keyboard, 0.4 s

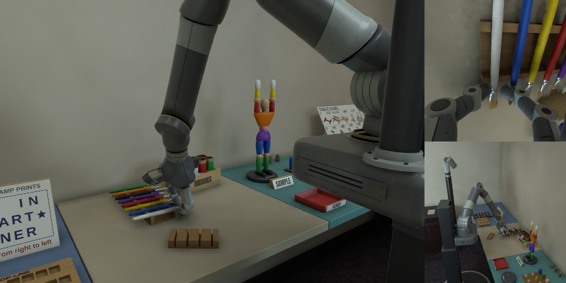R -97 368 854, -1 94 34, -52 -30 80, 17, tips 0 -21 176, 30 125 157, 0 19 178, -30 124 157. Base. Camera 403, 0 20 98, 100 0 0

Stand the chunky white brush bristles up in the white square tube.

> f1 w1 x2 thumb 0 3 0 middle 0 -2 0
